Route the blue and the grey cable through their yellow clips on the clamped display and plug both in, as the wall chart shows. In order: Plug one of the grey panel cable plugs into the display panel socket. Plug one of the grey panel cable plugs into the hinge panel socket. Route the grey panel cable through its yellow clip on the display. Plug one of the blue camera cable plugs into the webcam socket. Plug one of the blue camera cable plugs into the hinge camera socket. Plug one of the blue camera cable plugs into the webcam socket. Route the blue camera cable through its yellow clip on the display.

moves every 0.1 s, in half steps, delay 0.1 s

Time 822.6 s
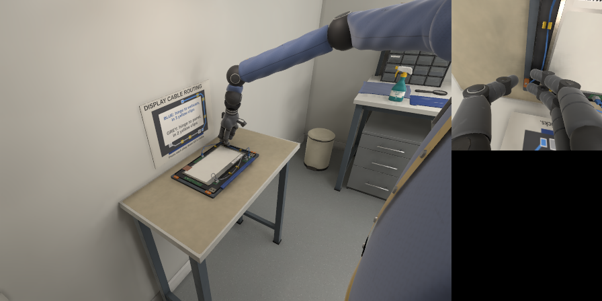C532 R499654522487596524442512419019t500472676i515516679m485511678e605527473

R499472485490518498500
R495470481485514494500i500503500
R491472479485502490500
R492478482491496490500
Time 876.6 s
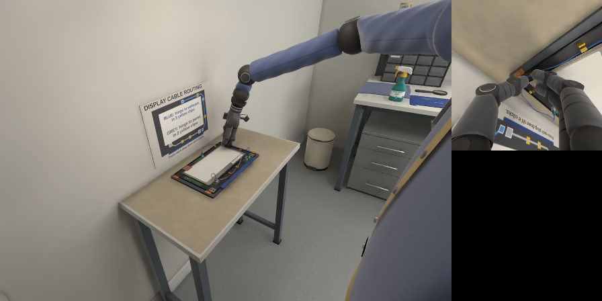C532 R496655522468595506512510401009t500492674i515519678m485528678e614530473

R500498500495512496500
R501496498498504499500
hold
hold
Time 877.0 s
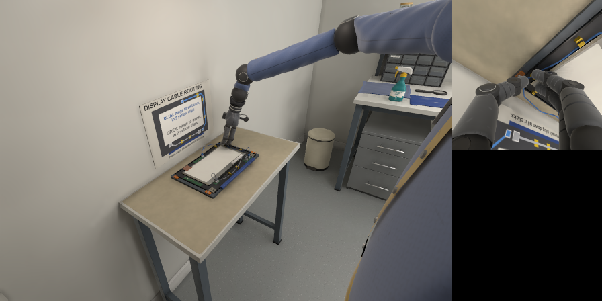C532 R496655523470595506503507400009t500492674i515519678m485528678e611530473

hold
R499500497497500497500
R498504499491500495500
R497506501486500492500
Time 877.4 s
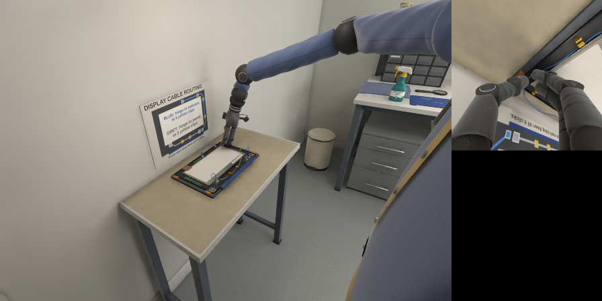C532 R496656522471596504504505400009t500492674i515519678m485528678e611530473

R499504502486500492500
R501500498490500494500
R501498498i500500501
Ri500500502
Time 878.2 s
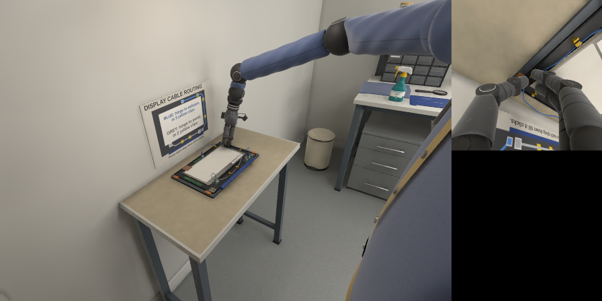C532 R496656523475597495505496400008t500492674i515517679m485528678e602531472

R495500496497478497500i500504500
R495500496497480497500i500505499
R497500497498486499500i500505499
Ri500505499
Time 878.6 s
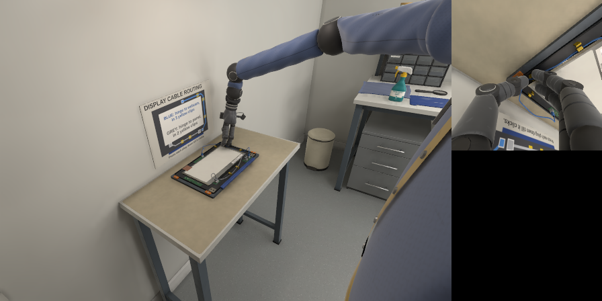C532 R495657522478597489518493402009t500492674i515520678m485528678e596530472

Ri500501500
Rt500500501i500498500
R500498496i500496501
R498498495501492498500
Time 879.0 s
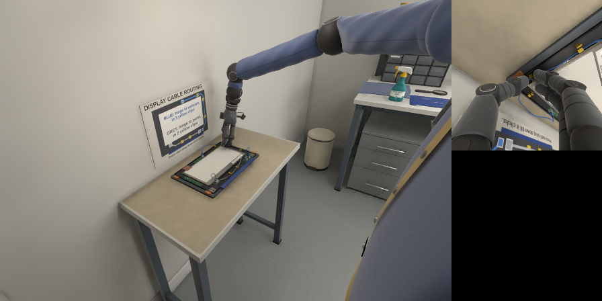C532 R495657522478597489519494402010t500493674i515521678m485528678e596530472

R496498494499484497500t500499501
R494500493497482497500t500498501
R494500493495482496500t500497501
Rt500496502
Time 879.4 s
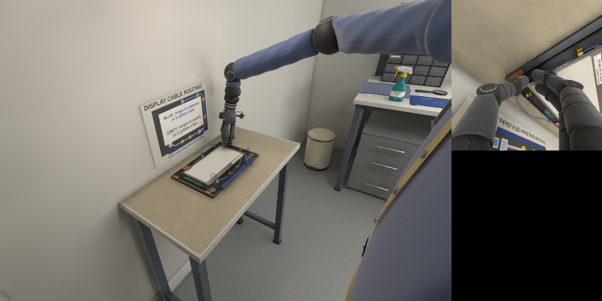C532 R495657522481597486529492405009t500493675i515519678m485528678e591529471

Rt500496502
R501500496500498500500t500495502
Rt500495502
hold
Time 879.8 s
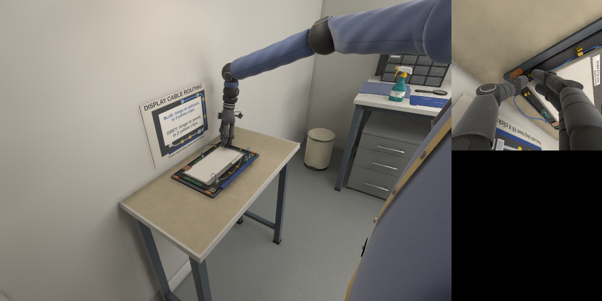C532 R494657522482597484533491406010t500492675i515519678m485528678e588529470

Rt500495501
R503494499t500496501
R503488499
R503482497499500502500t500498501
R503476493498500506500t500501500
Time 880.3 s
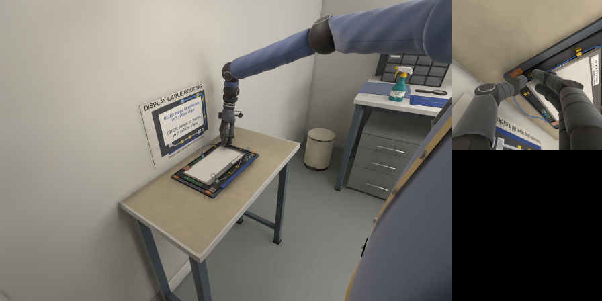C532 R494656522482597484533491406012t500489676i515519678m485528678e588529470

R502472488495502513500t500503499
R502472484492502516500t500503499
R502480488493500512500
hold
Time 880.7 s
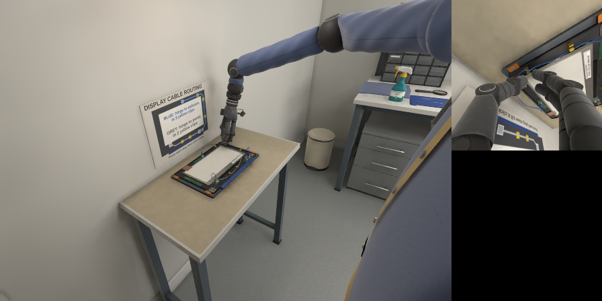C532 R494651520473594480533490406010t500491675i515519678m485528678e597528472

R498496495499500502500
hold
hold
hold
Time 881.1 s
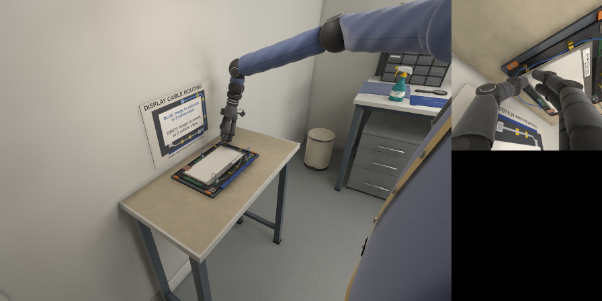C532 R494651519472594480533489406010t500491675i515519678m485528678e598528472

hold
R498498495509502493500
R495498492517504483500
R491494486521506478500
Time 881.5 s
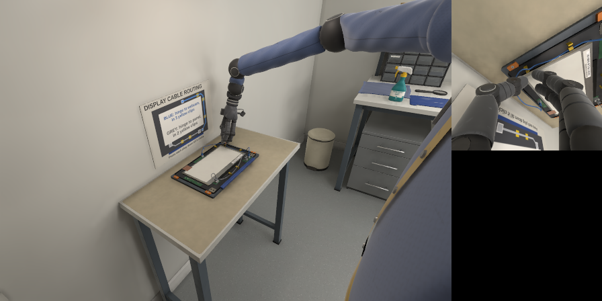C532 R494651519475595483532492406010t500491675i515519678m485528678e598528472

R491494486524506477500
R494498487524506477500
R494498489524506477500
R493496491524506477500t500501500e432486487
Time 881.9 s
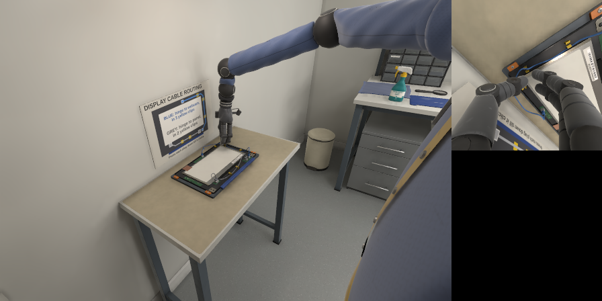C532 R493651518492600502527504404010t500491675i515519678m485528678e589523471

R494496489521504478500
R497496492514502486500
R500496496507502494500
hold
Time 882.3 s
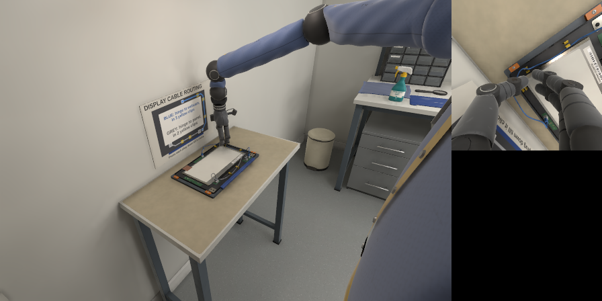C532 R492651517502599512526511404009t500492675i515519678m485528678e582520470

hold
R504498501493508506500
R506500507488518515500
R509502510485524518500
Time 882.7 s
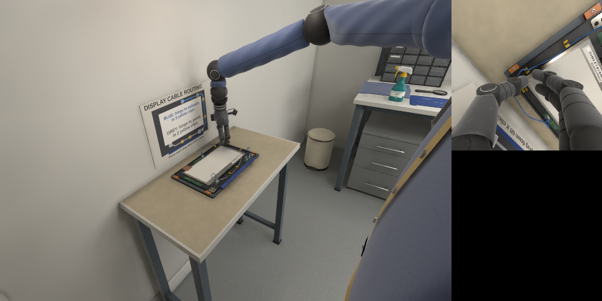C532 R492651517500600509521509403009t500492675i515519678m485528678e582521470

R510500508484522519500
R508500507484522519500
R510502508485522518500
R508502507487520516500
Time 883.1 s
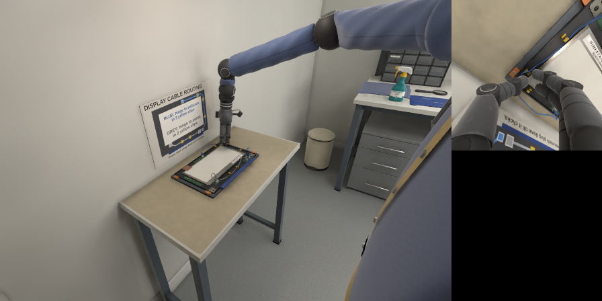C532 R494652520488599499504500400009t500492675i515519678m485528678e592525472

R507504505488518515500
R506502502491514512500
R504504500495508509500
R503504499498504506500
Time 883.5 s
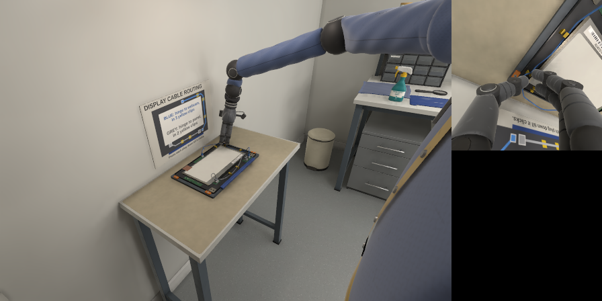C532 R495654521479597494493492401009t500492675i515519678m485528678e599529472

R501504498
hold
R501498496500500500500
R501496498
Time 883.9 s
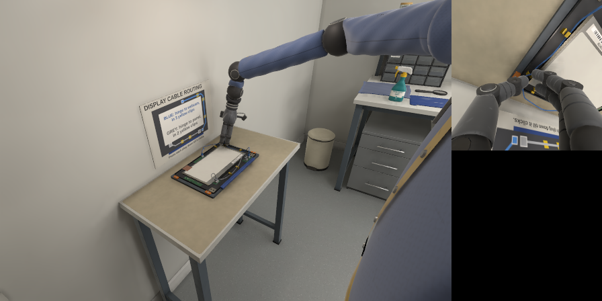C532 R495655521477597493492491401009t500492675i515519678m485528678e601531472

hold
hold
R501500496
R501504496498500499500
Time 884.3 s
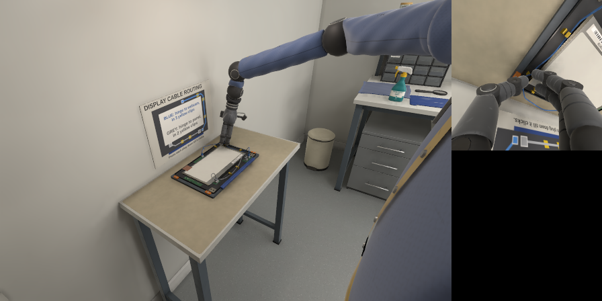C532 R495655521477597493492491401009t500492675i515519678m485528678e601531472

hold
hold
hold
hold
R499498497506488502500
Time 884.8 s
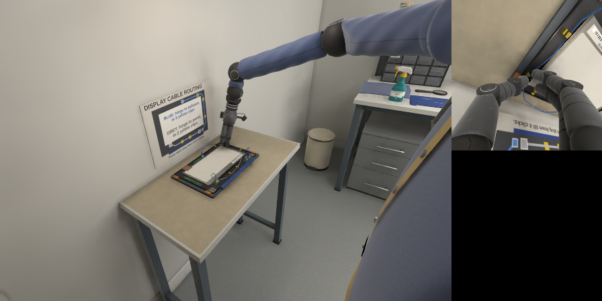C532 R495656521477597492492490401009t500492675i515519678m485528678e600532472

R498498495509476504500
R498498495509470504500
R498498495507472505500
R497498497505482504500
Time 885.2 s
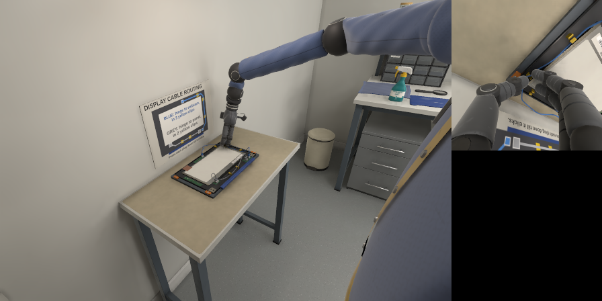C532 R495656521476597494505495400008t500493675i515519678m485528678e601531472

hold
hold
hold
R500498496502488501500
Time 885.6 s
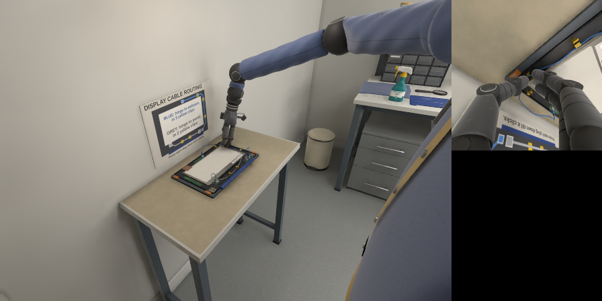C532 R494656521475597493513497401008t500493675i515519678m485528678e601530472

R500500496504476501500
R497500497502474501500
R497500497499476497500e455496493
hold
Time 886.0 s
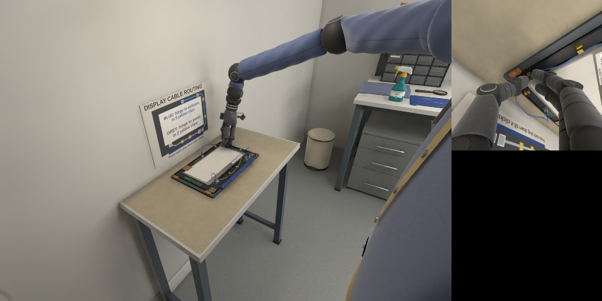C532 R494656521476597491528498404008t500493675i515518678m485528678e599529472

R500500496498494499500
hold
hold
R500502500495498492500
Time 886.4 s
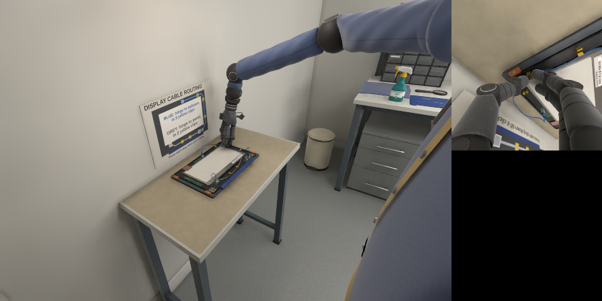C532 R494656520477597488533496406009t500492675i515518678m485528678e596528472

R498504499489494485500
R494502498
R499500497496498494500
hold
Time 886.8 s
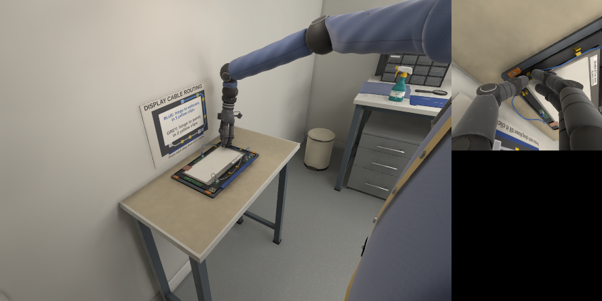C532 R493657521484597482535489407008t500493675i515518678m485528678e585528470

R503498497500500500500
R503500497500500500500
R501504498495498492500
R499504497489498485500
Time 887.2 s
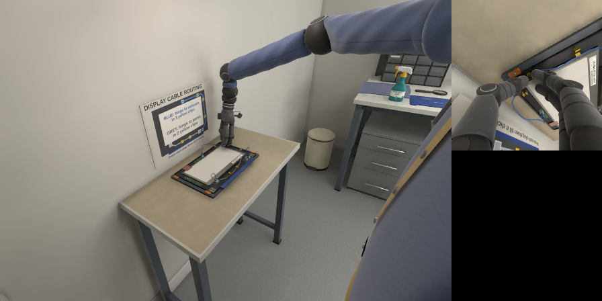C532 R494657521484597481535487407008t500493675i515518678m485528678e584529470

R495502496492498488500
hold
Rt500499500
Rt500498500
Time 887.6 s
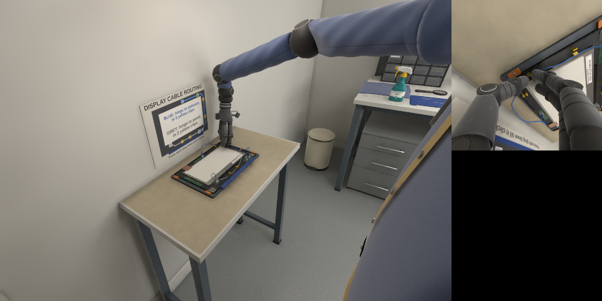C532 R493658521491597476535480408007t500493675i515518678m485528678e571530465

Rt500497499
R501502496499500497500t500499500
R501502496497498497500
Rt500501501
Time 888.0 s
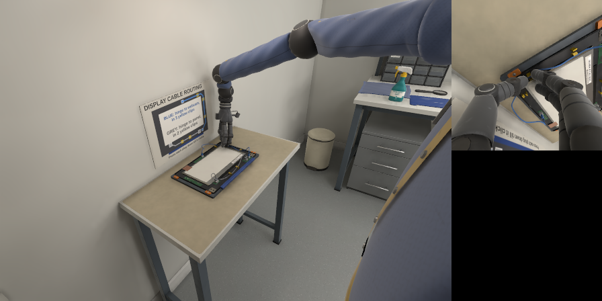C532 R493658521492596475535479409009t500492674i515518678m485528678e569531465

hold
R504502495t500500502
hold
Rt500499502
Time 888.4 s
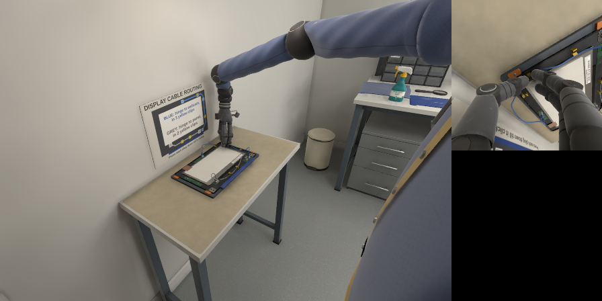C532 R493658521492596474536479409008t500493675i515518678m485528678e567531464

R503504493t500498501
R503506493499500497500t500496501
Rt500494501
Rt500493501
Rt500491502
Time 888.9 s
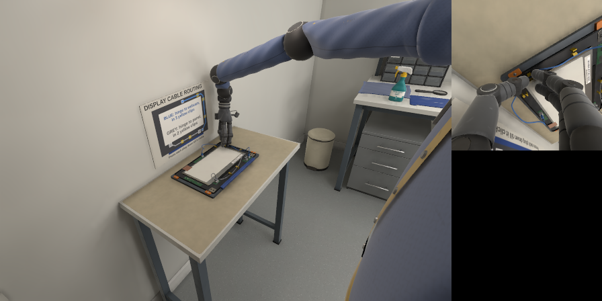C532 R493658521493596474536478409008t500493674i515518678m485528678e565532463

Rt500491503
Rt500492504
R507504494506500507500t500493505
R507500494513500516500t500496504
R509496493515500517500t500497504e605488534
